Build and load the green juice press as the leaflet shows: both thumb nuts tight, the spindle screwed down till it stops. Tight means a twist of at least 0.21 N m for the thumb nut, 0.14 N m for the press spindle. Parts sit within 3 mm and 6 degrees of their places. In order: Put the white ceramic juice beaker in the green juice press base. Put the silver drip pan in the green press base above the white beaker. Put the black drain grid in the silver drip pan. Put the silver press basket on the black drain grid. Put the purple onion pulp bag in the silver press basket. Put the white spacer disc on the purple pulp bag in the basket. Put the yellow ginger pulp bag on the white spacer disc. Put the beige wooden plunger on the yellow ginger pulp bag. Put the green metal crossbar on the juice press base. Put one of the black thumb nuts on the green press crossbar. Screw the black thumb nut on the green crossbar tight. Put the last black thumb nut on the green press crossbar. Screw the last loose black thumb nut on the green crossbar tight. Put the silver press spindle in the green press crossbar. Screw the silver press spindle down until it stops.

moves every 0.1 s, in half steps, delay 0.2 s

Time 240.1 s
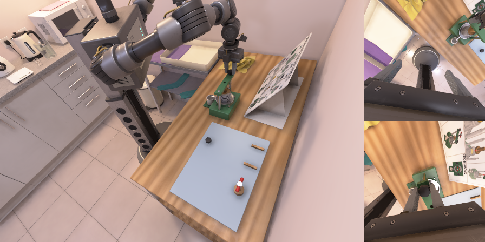C549 R537643436500600500577500436028e498555392 L489590489500600500493500400110e485522551

hold
hold
R500500500500498500515
R500500500500498500513
hold
hold
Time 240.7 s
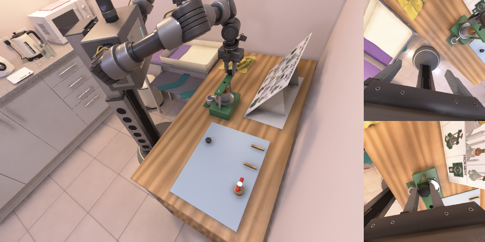C549 R537643436500600500579500438039e498555392 L489590489500600500493500400110e485523551

hold
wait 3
R498480500
R495458493500496500500e484462497
R484440473500478500500e474442476
R470440447500460500500
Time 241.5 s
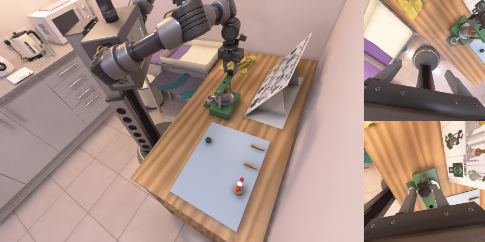C549 R537641437500600500579500439041e497552391 L489590489500600500493500400110e485523551

R458460424500444500500
R453486414500436500500
R452508409500430502500
R454518412500430502504
R452528409500430502500
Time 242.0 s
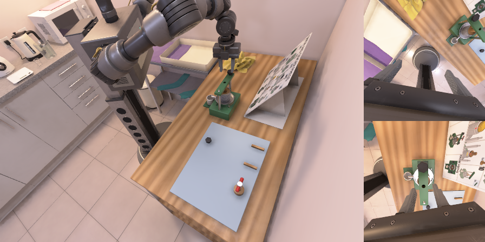C549 R528631421501600500597499475041e489543374 L489590489500600500493500400110e485523551

R452534411500432500500
R450544409500432500500
R452550411498432500497
R451558413500432502500e469540421
R455560418500434502500e469554419
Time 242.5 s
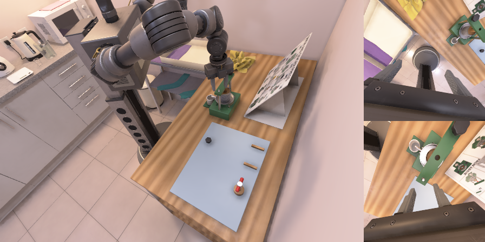C549 R516640399500600500594499533045e481546352 L489590489500600500493500400110e485523551

R455566418500436500500
R457570420500438500500e464562427
R457574422500440500500e462568430
R460574426500444500500e461568438
R465576437498450500500e465568447
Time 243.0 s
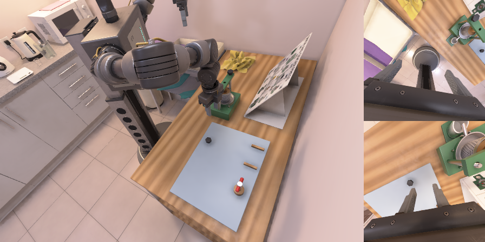C549 R505656379500600500563500577042e472560334 L489590489500600500493500400110e485523551

R472572449498460500500e471564459
R481558468500474500500
R491540483500486498500
R498524496
R500512500e498516496
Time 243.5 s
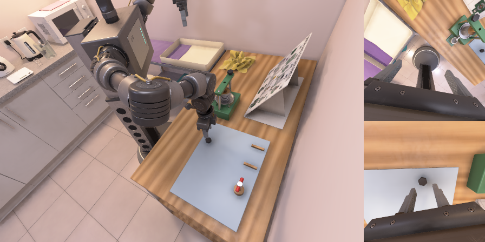C549 R498672366499600500534500594042e466574325 L489590489500600500493500400110e485523551

Re498514496
hold
hold
hold
hold
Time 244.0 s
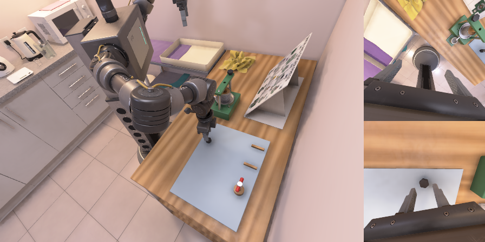C549 R498675366500600500533500595042e466576324 L489590489500600500493500400110e485522551

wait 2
R500516498
R500530498
R500544498
R502548500
R500540500
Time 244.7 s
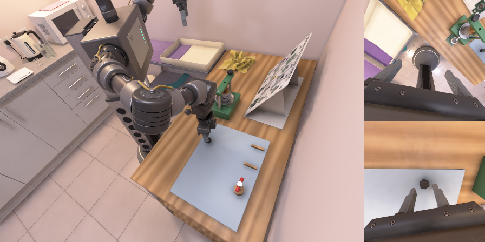C549 R498679366500600500533500595042e467579325 L489590489500600500493500400110e485522551

R500526500500500500500
R498512500
R500506500
hold
R500502500
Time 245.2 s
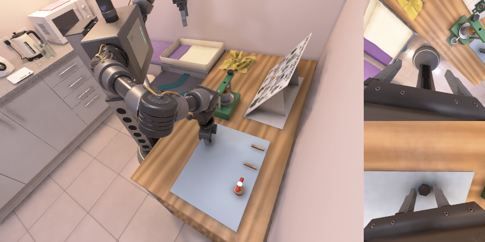C549 R498686366500600500532500595042e468583325 L489590489500600500493500400110e485522551

hold
R500500500500500500478
hold
hold
hold
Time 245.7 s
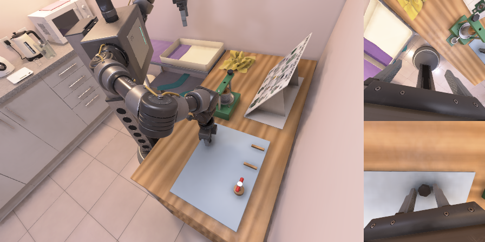C549 R498686366500600500532500595040e468583325 L489590489500600500493500400110e485522551

hold
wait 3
R502480504500494500500
R503458510500482500500
R510438523500462500500e509454511
R515430533500446500500e518446522
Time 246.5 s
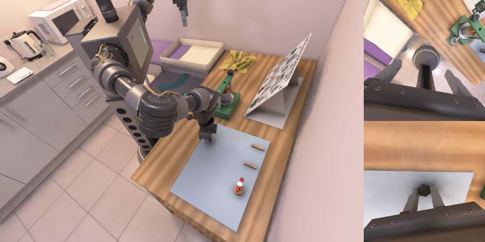C549 R499683366500600500528500596029e468581325 L489590489500600500493500400110e485522551

R519428540500434500500
R518432542500432502500
R518440542500430502500
R518442542500430500500
R518446542500430500500
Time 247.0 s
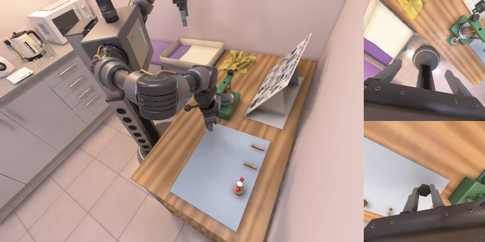C549 R503666376500600500475500597029e472569331 L489590489500600500493500400110e485523551

R520446542500430500500e519456534
R518450542500432500500e519456538
R518450542500432500500
R518454542500430500500
R521456540500430500500
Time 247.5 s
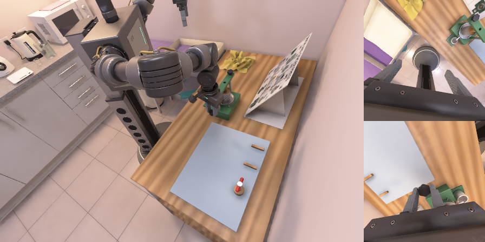C549 R508653386500600500425500566029e477559340 L489590489500600500493500400110e485523551

R520458542500430500500
R520458542500430500500
R518462542500430502500e512464541
R518464542500430502500e512464541
R518466542500432500500e510468541
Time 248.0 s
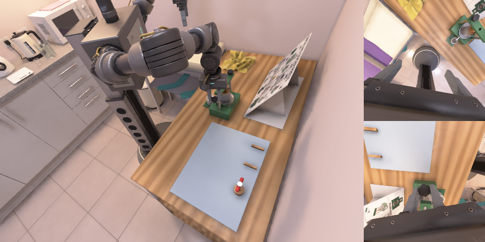C549 R512643396500600500401500513029e481551349 L489590489500600500493500400110e485523551

R518470542502432500500e511474539
R519476538502436500500
R515484533500442500500
R512494525500456500500
R507504517500472500500
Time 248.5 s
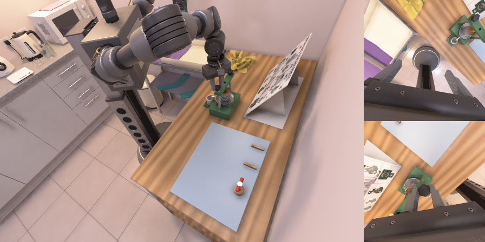C549 R517636406500600500409500458029e483545358 L489590489500600500493500400110e485523551

R503508508500486500500
R502508502
hold
hold
hold
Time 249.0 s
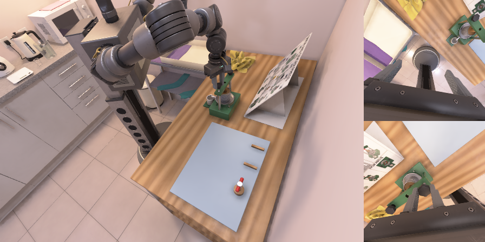C549 R518638408500600500416500446029e485545361 L489590489500600500493500400110e485523551

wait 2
R500502500
R500508500
R500510500
R500512500
R500512500
R498512500
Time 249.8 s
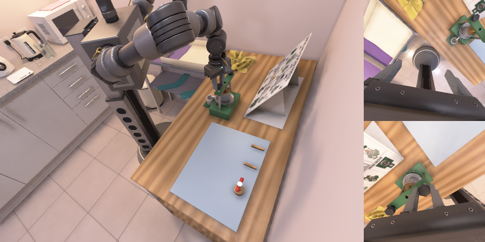C549 R518639408500600500415500447029e486546361 L489590489500600500493500400110e485523551

R498510500
R500510500
R500508500
R500500500
hold
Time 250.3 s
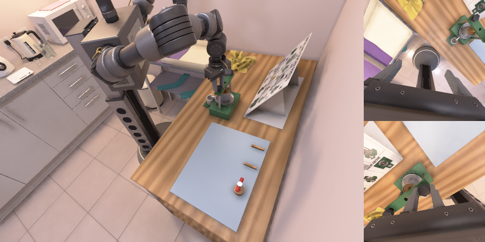C549 R518641408500600500415500447029e486548361 L489590489500600500493500400110e485523551

hold
hold
hold
hold
R500500500500542500500
R500500500500586500500
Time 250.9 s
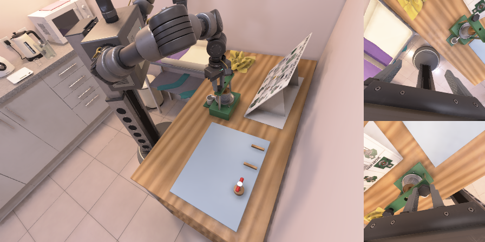C549 R518641408500600500415500447029e486548361 L489590489500600500493500400110e485523551

R500500500500612500500
R500500500500614498500
R500500500500614498500e502510496
R500500500500616500500
R498500500500614500500e500498502
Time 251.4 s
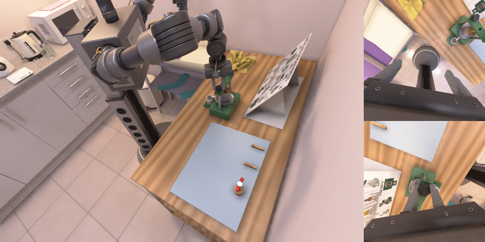C549 R518641408500600500402500518029e487551359 L489590489500600500493500400110e485523551

R498500500500614498500e498492502
R498500500500616500500
R498500500500616500500
R498500500500614500500e502506500
R498500500500614500500e497490506
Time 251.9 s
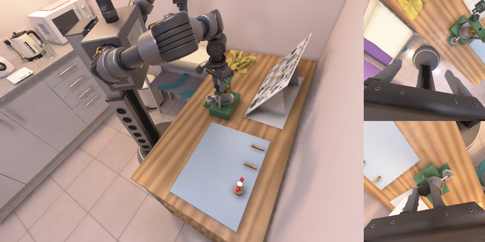C549 R518641408500600500460500591029e487552359 L489590489500600500493500400110e485523551

R498500502500614500500
R498500502500616500500
R498500502500616500500e502506500
R498500502500614500500e499490506
R498500502500614500500
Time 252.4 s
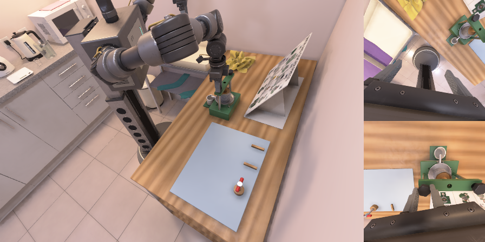C549 R518641408501600500553500585029e487552359 L489590489500600500493500400110e485523551

R498500502500614500500e502504500
R498500502500616500500
R498500502500616500500e500494504
R498500502502616500500e498492504
R500500502500614500500
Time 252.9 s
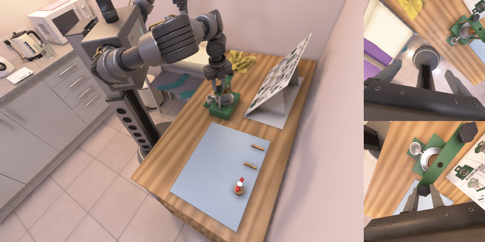C549 R518641408500600500600500505029e487552359 L489590489500600500493500400110e485523551

R500500502500614500500
R500500502502614500500e500498500
R500500502502616500500e498490504
R500500502500608498500
R500500502500572500500
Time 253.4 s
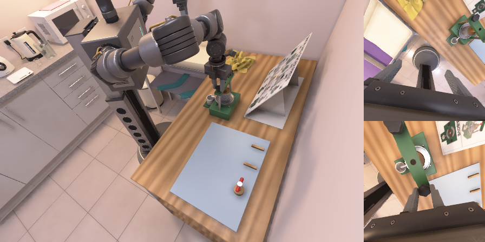C549 R518641408500600500560500420029e487551360 L489590489500600500493500400110e485523551

hold
hold
hold
R500500502500500500515
R500500502500500500509
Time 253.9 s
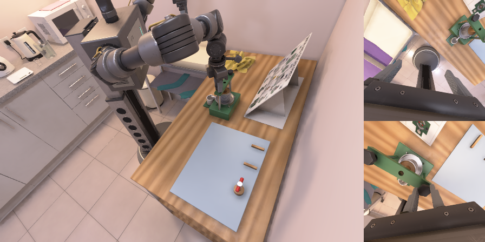C549 R518641408500600500523500403029e487552359 L489590489500600500493500400110e485523551

hold
hold
R500498500500492500500
R500498498502454500500
R500500498502412500500
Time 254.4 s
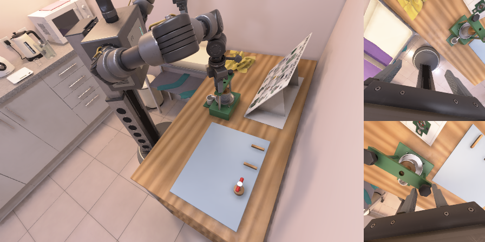C549 R518641408500600500524500403038e487552359 L489590489500600500493500400110e485523551

R500500500500386500500e495484506
R498500500500380500500
R498500500500378500500
R500500500500378500500e495482508
R500500500500378500500
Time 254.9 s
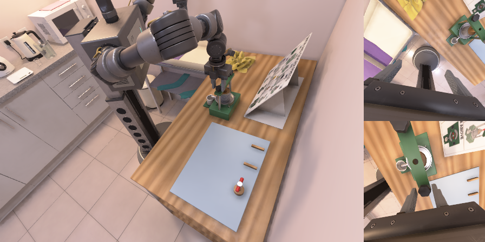C549 R518641408500600500590500457038e486549360 L489590489500600500493500400110e485523551

R500498500500378500500
R500498500500380500500e495482510
R500500500500378498500
R500500500500380500500
R500500500500378500500e495482510
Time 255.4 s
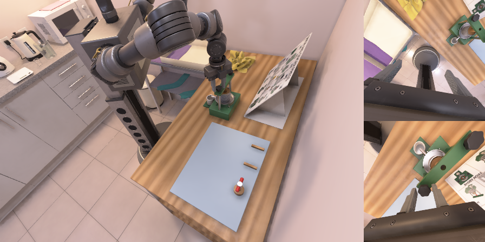C549 R518641408500600500583500555038e485545363 L489590489500600500493500400110e485523551

R500500500500378500500e497490506
R500500500500380500500e500500498
R500500500500378500500
R500500500500378500500
R500500500500378500500e500502496
